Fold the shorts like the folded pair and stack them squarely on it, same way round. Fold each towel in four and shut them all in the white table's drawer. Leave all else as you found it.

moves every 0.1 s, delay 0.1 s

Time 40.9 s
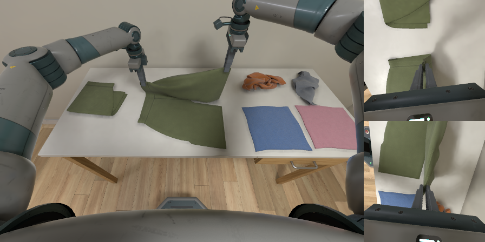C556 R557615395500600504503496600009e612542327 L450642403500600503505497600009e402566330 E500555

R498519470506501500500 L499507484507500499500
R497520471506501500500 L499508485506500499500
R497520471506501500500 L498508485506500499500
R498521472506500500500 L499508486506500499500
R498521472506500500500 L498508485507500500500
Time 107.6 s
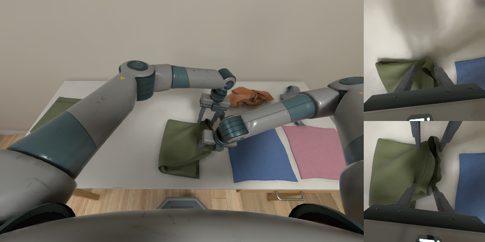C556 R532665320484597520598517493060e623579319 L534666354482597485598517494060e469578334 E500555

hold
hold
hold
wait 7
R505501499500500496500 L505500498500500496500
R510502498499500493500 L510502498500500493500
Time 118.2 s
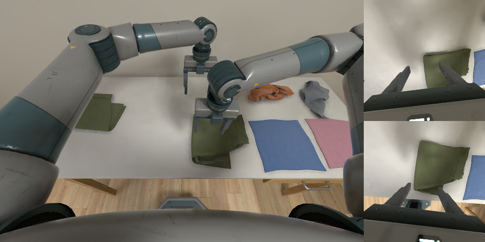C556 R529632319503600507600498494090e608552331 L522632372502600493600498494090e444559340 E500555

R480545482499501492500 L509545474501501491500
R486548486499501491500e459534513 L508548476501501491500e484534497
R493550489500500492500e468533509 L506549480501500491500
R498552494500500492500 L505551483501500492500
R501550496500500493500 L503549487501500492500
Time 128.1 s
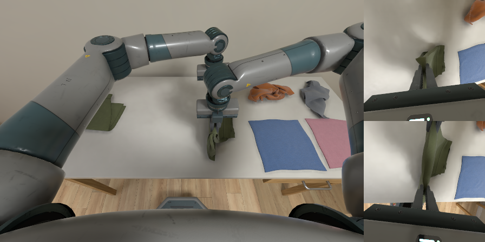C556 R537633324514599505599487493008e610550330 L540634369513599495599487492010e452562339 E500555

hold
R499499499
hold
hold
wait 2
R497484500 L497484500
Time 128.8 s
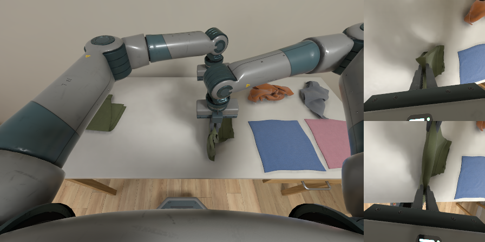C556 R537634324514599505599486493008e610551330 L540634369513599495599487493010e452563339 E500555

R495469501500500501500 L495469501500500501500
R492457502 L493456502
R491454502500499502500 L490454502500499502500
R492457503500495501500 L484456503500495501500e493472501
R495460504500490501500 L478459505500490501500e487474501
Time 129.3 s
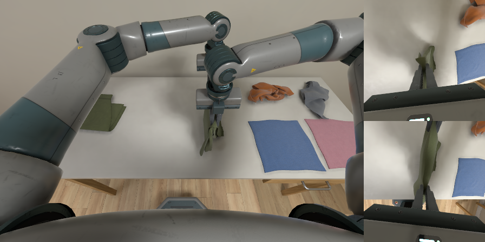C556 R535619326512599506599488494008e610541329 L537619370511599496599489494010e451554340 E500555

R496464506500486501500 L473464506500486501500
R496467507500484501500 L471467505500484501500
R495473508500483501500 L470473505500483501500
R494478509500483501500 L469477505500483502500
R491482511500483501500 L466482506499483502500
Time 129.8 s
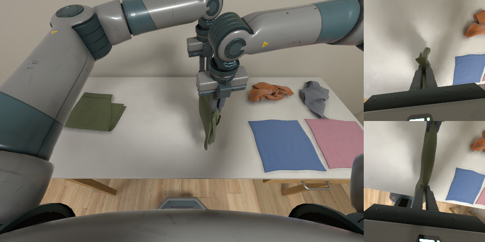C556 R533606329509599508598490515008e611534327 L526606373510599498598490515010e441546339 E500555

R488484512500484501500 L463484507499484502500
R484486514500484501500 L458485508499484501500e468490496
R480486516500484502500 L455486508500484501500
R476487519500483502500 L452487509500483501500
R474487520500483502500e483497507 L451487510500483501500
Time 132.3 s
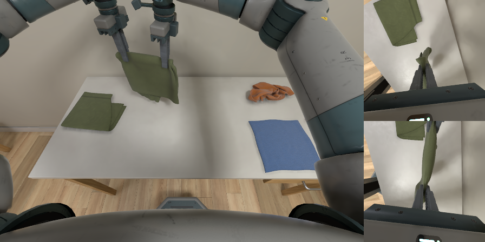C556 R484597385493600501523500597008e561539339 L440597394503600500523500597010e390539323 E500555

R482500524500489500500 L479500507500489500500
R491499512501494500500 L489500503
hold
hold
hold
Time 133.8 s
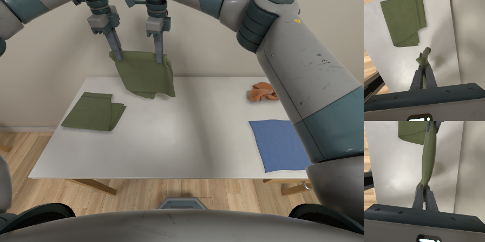C556 R479598391493600501513500599008e551540338 L435598396504600500513500599010e389540323 E500555

R502498498
hold
hold
B500501500
B502506500
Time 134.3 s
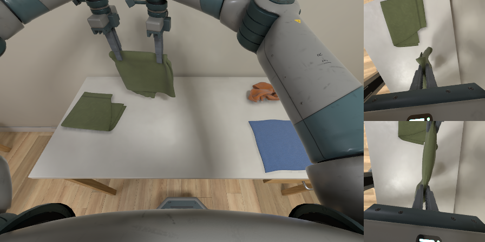C556 R479597391493600501514500599008e551540338 L435598396504600500513500599010e389540323 E500555

B505516500
B509527500
B513538500
B517547500
B519555500
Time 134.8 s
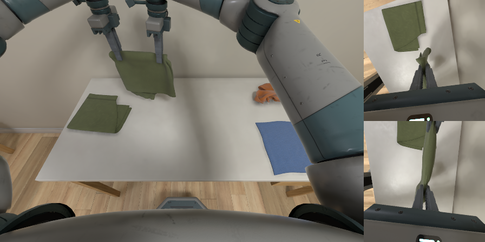C556 R479597391492600501513500599008e550540339 L434597396503600500513500599010e388540323 E500555

B520561499
B521565499
B522566500
B522565500
B522563500
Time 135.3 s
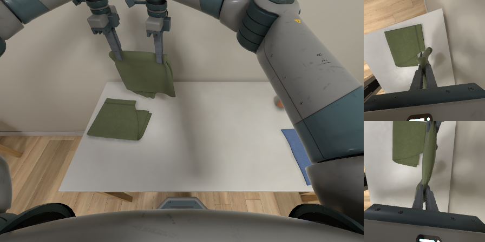C556 R479597391493600501513500599008e552540338 L435598396504600500513500599010e389540323 E500555

B521560500
B518554500
B515546500
B512537500
B509527500
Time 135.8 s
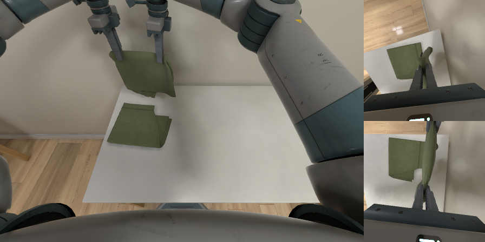C556 R480598391493600501514500599008e553540338 L436598396504600500513500599010e391539322 E500555

B505516500
hold
hold
hold
hold
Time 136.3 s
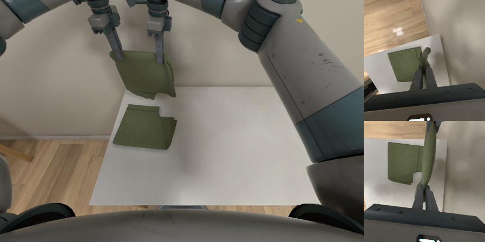C556 R480597391493600501514500599008e552540338 L435597396503600500514500599010e389540323 E500555

hold
hold
hold
hold
hold
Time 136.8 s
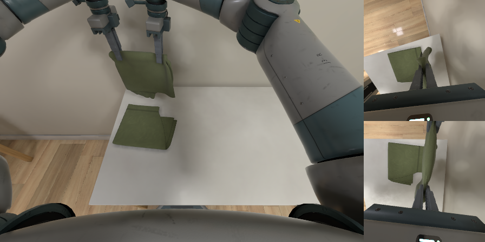C556 R479598391493600501513500599008e552540338 L435598396504600500513500599010e390540323 E500555

R502499498 L502498498
hold
R500499498
hold
hold
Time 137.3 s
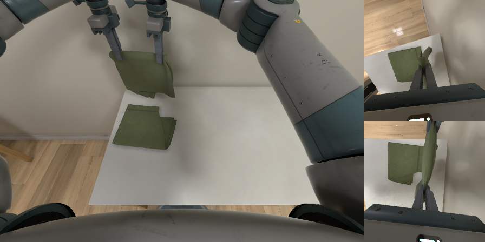C556 R479598391493600501513500599008e551540338 L435598396504600500513500599010e389540323 E500555

hold
hold
hold
hold
hold
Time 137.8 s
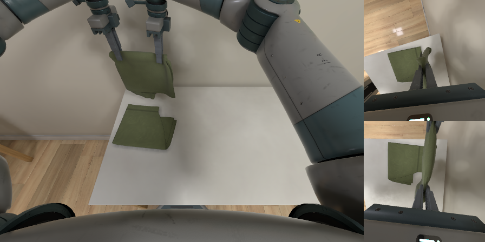C556 R479598391493600501514500599008e551540338 L435598396504600500513500599010e389540323 E500555

hold
hold
hold
hold
hold
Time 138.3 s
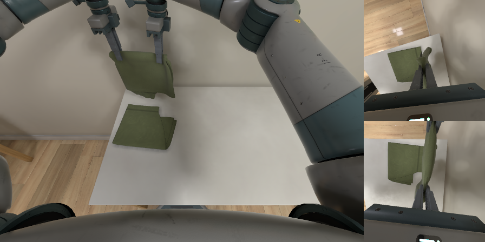C556 R479598391493600501513500599008e551540338 L435598396504600500513500599010e389540323 E500555

hold
R505507504501500500500 L504506505501500500500
R508514509503499500500 L508514510503499500500
R510522510504499500500 L509521510504499500500
R508524506504499500500 L507524506504499500500
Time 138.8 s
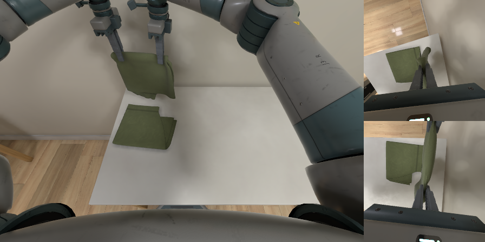C556 R481601394493600503513498599008e553542339 L436602399504600502513498599010e391542324 E500555

R505524496504500499500 L505523497505500499500
R503523488504500499500 L502524488505500499500
R502523482504500499500 L501523482505500499500
R502523480504499500500 L502523480504499499500
R502523480504499500500 L502522480504499499500e484510490
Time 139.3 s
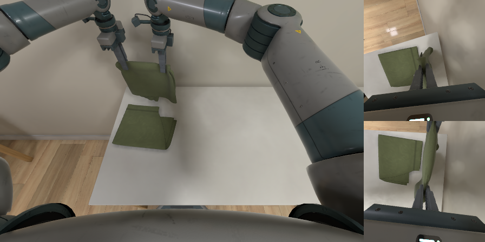C556 R482612390494599509513492599008e559547340 L437612395504600508513491599010e384548320 E500555

R502523481504499500500 L502522481e485511490
R501522480504500500500 L501521480504500500500e485511490
R500521479504500500500 L500521480504500500500e485511489
R499521478504500499500 L499521478504500499500
R499521478504499499500 L499520478504500499500
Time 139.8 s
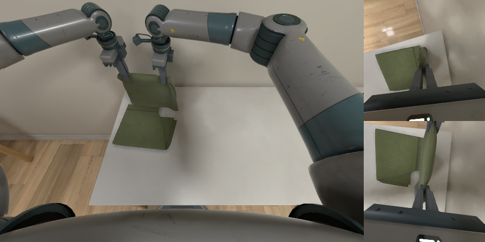C556 R481621382494599515513486598008e564551340 L437621388505599514513486598010e377551315 E500555

R499519479504499499500 L499519478504500499500
R499519478504499500500 L498519478504500500500
R499520477504500500500 L498520478504500499500
R498520477504500500500 L498519477504499499500
R498519476504500499500 L498519477504499499500
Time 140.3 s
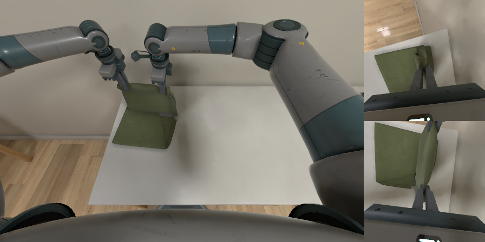C556 R480629374495598520512480597008e566554340 L436629379506598519512480597010e369555309 E500555

R497519476504499499500 L497519476504499500500
R497519476504499499500 L497519477504500500500
R497519477504499500500 L497519476504500500500
R498519477504500500500 L498519477504500499500
R498519477504500500500 L498519476504500499500
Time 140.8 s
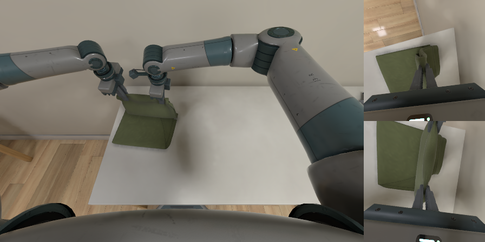C556 R479637365496597526512475596008e566559340 L435637370506597525512475596010e364560303 E500555

R498519476504500500500 L498518477504500499500
R498519476504500499500 L498518477504500499500
R498518477504500499500 L498518477504500500500
R498518477504500499500 L498518476504500500500
R499518477504499500500 L498518476504499500500e491509486
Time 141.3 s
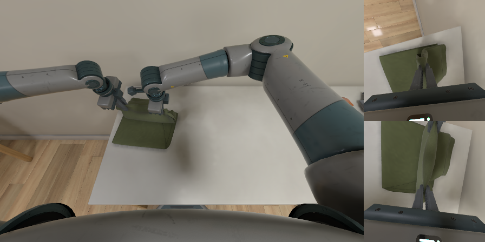C556 R478645356497595531512469594008e563564340 L434645361507595530512469594010e359565296 E500555

R499518476504499500500 L498518476504499499500e491508485
R499518476504499500500 L498518476504500499500
R498519475504500499500 L498518476505500499500
R498518476504500499500 L498518476
R498517476505500499500 L498517476505499500500
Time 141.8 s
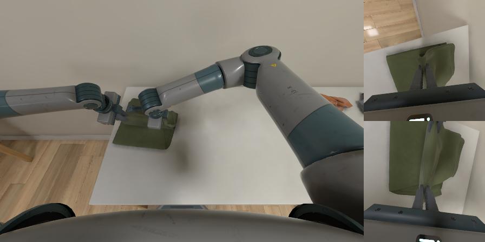C556 R477655346497593536511464593008e559570339 L433655352508593536511464593010e355570290 E500555

R498517476505500500500 L498517476504500500500
R498517477504500500500 L499517477504500500500
R499511483503500500500 L499511483
R500506490
L500501496501500500500
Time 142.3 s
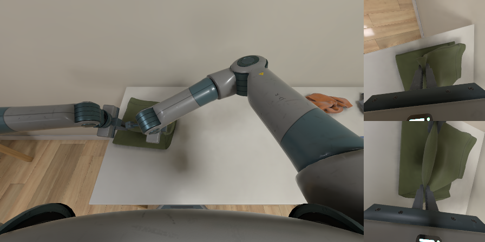C556 R476661339497591541511459591008e555576338 L432661344508591540511460591010e353574285 E500555

hold
hold
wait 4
R500501495501500500500 L500500495501500500500
R499502491502500499500 L499502491502500499500
R498504486503500499500 L498504487503500499500
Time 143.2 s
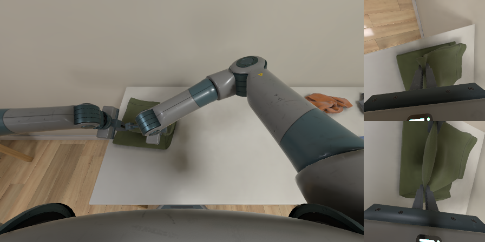C556 R476661338497591541511459591008e554577338 L432661343508591540511459591010e352575283 E500555

R497504485504500499500 L497504485503500499500
R496504484 L496504485503500500500
R497504485503500500500 L497503485503500500500
R497504486503500500500 L497504485503500500500
R498504487503500499500e486504497 L497504486503500499500
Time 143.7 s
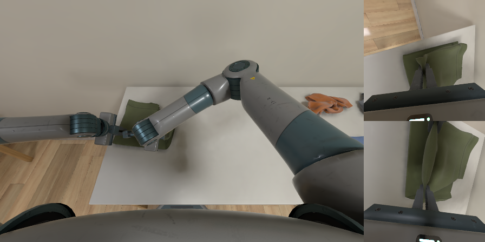C556 R475663333498589545511455589008e549580337 L430663338509589544510455589010e350576278 E500555

R498503490
L499501494
R500500497501500500500
hold
hold
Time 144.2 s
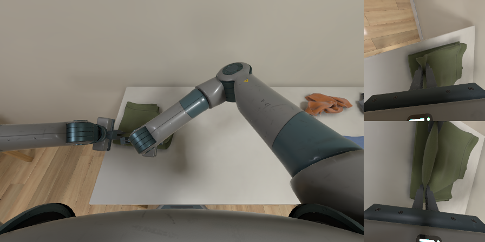C556 R474664330499588548510453588008e546580336 L429664335510588546510453588010e349577275 E500555

hold
hold
hold
R502496505499500500540 L501496505500500501540
R502493511499500500540 L502493511
R502492512500500500527 L502493512
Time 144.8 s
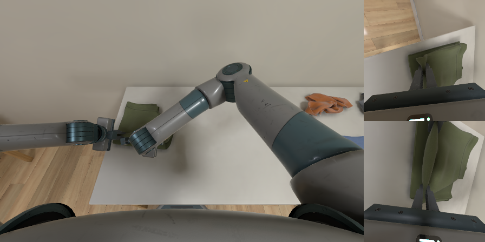C556 R474664331499588547510453588038e547580336 L429664336509588546510453588028e349577276 E500555

R502494508
L502497502
hold
R501499499
hold
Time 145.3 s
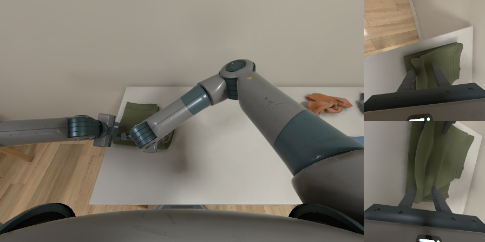C556 R474662333499588547510453588050e548578337 L430663339509588546510453588050e349576277 E500555

hold
hold
R500500492497500501500 L500500493497500500500
R499500486493500501500 L499500486494500500500
R499500480491500502500 L498500481491500501500
R499500479490500502500 L499500479490500501500
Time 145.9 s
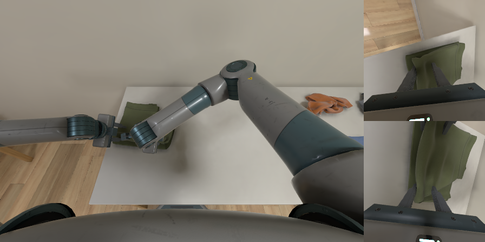C556 R474663330498591542510458590050e549579337 L429663336509591541510458590050e349575277 E500555

R498500478490500502500 L499500479490500502500
R498500478489500501500 L499499478490500502500
R498499478489500501500 L498499478489500502500e500493504
R498498479489500501500 L498499478489500501500e501492504
R499498479490500502500 L498498479489500501500
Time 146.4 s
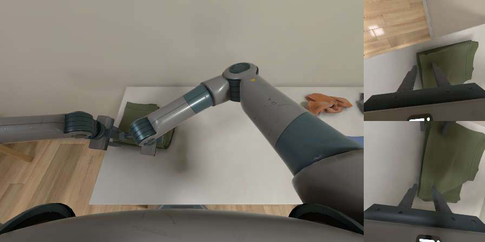C556 R473663322497596528511472595050e551581337 L428663327507596528511472595050e349573278 E500555

R498498479490500502500 L498498478489500501500
R499498478490500502500 L498497479490500502500
R498497479490500501500 L499497478490500502500
R498496479489500501500 L499496479490500502500
R501494480490500501500 L498494480490500501500
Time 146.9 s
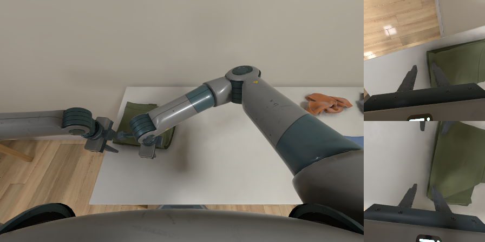C556 R472662313495599514512486598050e553583336 L427662319505599513511486598050e349571279 E500555

R516485487493500501500 L493484486492500501500
R534474495496500501500e535481507 L488473493
R548465503e548473508 L485465498
R553462505e554468507 L484462499
R554461505e554470503 L483461500
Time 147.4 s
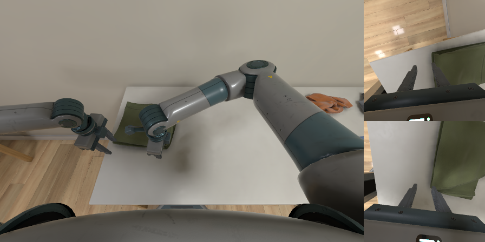C556 R484652311493599508512493599050e566577339 L423652316505600507511493599050e346565274 E500555

R554462506 L482461501
R553461506 L482461501
R554462506 L482461501
R554461505 L483461501
R554462505 L483461501
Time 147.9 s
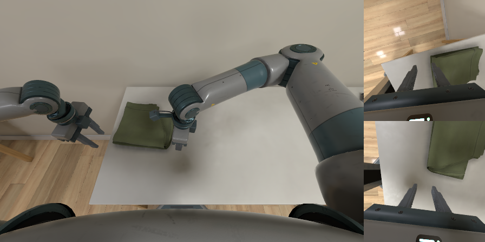C556 R506637314493599508512493599050e590565337 L415637316505600507511493599050e342559265 E500555

R554462505 L483462501
R551464505e556469479 L483464501e497493490
R537474504 L488474500e497493489
R520485501 L494485499e499496495
Le500497498
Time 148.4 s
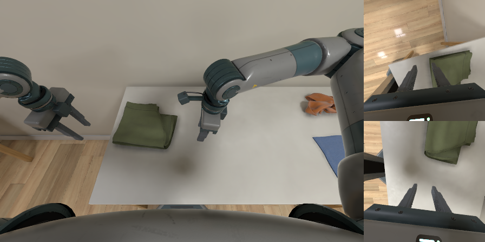C556 R523624317493599508512493599050e610554331 L409624317504600507512493599050e340555259 E500555

hold
hold
hold
hold
hold
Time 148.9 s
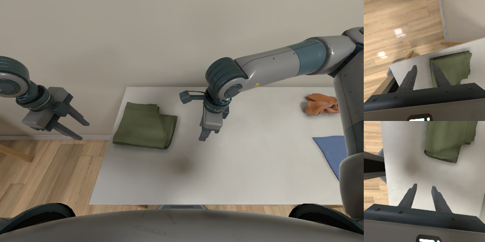C556 R523624317494600507512493599050e610554331 L409624317504600506511493599050e340555258 E500555

L502499499
L502499499
hold
hold
hold
B499497500
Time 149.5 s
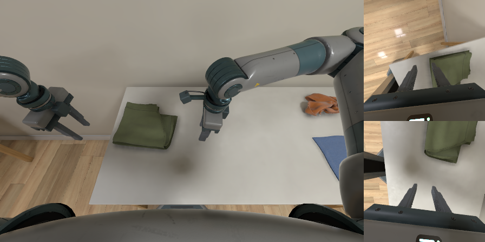C556 R523624317494600507512493599050e610554331 L409624317504600506511493599050e340555259 E500555

B498492500
B497486500
B496481500
B495475500
L502498499 B493469500
